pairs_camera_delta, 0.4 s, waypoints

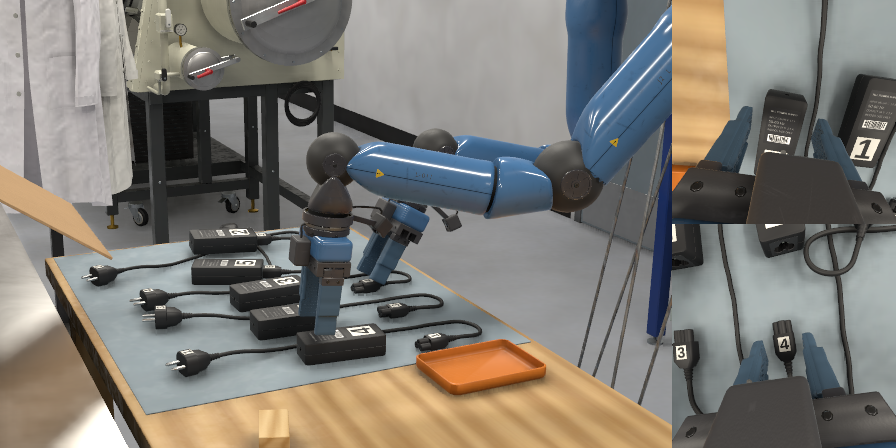R 62 78 1728, -46 89 5, -40 -25 88, 40. L -27 130 1453, -11 97 24, -31 -26 91, 66. Base. Camera 1445, 0 -96 -28

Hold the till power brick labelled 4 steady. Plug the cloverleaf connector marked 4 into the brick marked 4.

R: position x=+1 y=+15 z=+5 rotation rx=-0.1 ry=+0.0 rz=+0.1 | L: position x=-6 y=+37 z=+9 rotation rx=+0.0 ry=-0.1 rz=+0.4 | base forward=+0 left=+0 turn_left=+0.0
